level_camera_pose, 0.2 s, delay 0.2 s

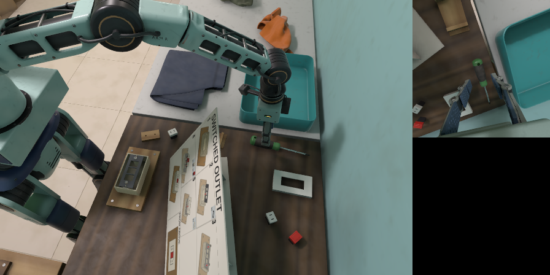R 192 715 495, 13 99 3, 29 -7 96, 56. Base. Camera 1601, -1 83 55, 100 1 0
R548679374513599503529493596056 B500500500

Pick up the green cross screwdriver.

R548683373514599503528493596056
